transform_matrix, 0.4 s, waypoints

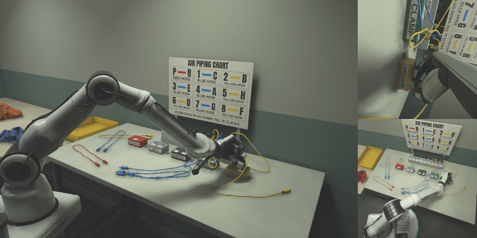R 526 -717 57, 15 -87 -47, 99 14 5, 0, tips 23 53 155, 26 79 157, 9 64 89, -15 61 79, -31 60 72. Base. Camera -573 -666 596, 93 22 -30, 23 -97 1
matrix: -0.024 0.989 0.146 0.526 0.475 0.140 -0.869 -0.717 -0.880 0.049 -0.473 0.057; gripper: 0.000; thumb: 0.023 0.053 0.155; index: 0.026 0.079 0.157; middle: 0.009 0.064 0.089; ring: -0.015 0.061 0.079; little: -0.031 0.060 0.072
base: 0.000 0.000 0.000

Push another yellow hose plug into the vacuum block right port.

matrix: -0.028 0.989 0.143 0.523 0.478 0.139 -0.867 -0.714 -0.878 0.044 -0.477 0.047; thumb: 0.027 0.069 0.147; index: 0.029 0.063 0.148; ring: -0.015 0.062 0.079
